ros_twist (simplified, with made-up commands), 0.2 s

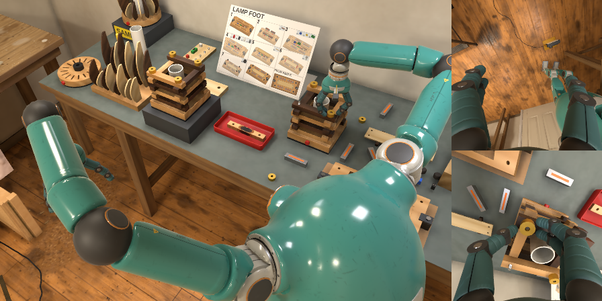R 399 -376 185, -1 0 -100, 68 74 -1, 29, tips 0 -24 145, 12 23 146, -12 23 146. L 401 457 358, 0 -1 -100, 0 -100 1, 126, tips 0 75 145, 12 -74 147, -12 -74 147. Base. Camera -316 449 1112, 60 -34 -73, -53 -84 -5

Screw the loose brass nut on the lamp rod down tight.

right_twist: {linear: {x: 0.001, y: -0.002, z: 0.002}, angular: {x: 0.04, y: -0.03, z: 2.09}}
right_gripper: {position: 0.030}
right_thumb: {thumb_x: 0.000, thumb_y: 0.000, thumb_z: 0.000}
right_index: {index_x: 0.000, index_y: 0.000, index_z: 0.000}
right_middle: {middle_x: 0.000, middle_y: 0.000, middle_z: 0.000}
left_twist: {linear: {x: 0.000, y: 0.000, z: 0.000}, angular: {x: 0.00, y: 0.00, z: 0.00}}
left_gripper: {position: 0.126}
left_thumb: {thumb_x: 0.000, thumb_y: 0.000, thumb_z: 0.000}
left_index: {index_x: 0.000, index_y: 0.000, index_z: 0.000}
left_middle: {middle_x: 0.000, middle_y: 0.000, middle_z: 0.000}
cmd_vel: {linear: {x: 0.000, y: 0.000}, angular: {z: 0.00}}
